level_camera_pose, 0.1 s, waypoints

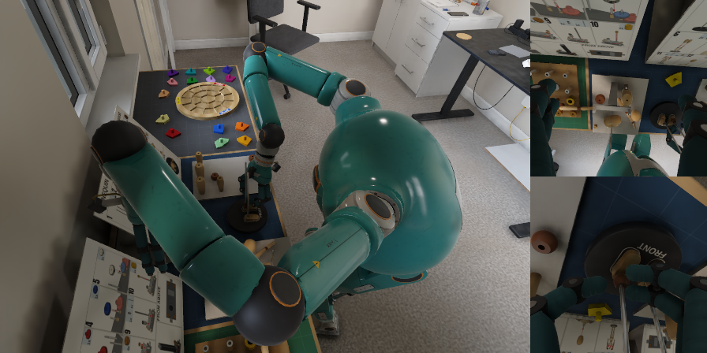R -19 776 609, -26 93 -27, 66 -3 -75, 17, tips 0 -20 130, 12 15 130, -12 14 130. L -197 534 329, 0 100 0, -22 0 98, 126, tips 0 75 145, 12 -74 147, -12 -74 147. Base. Camera 822, 3 73 68, 100 -4 0
R495694402474593473566497425017t500500500i500500500m500500500 L451633332500600500478500598126t500500500i500500500m500500500 B500500500

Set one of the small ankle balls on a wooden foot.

R498691412479593470578497438030t500496500i500506500m500507500 L451633332500600499479501598126
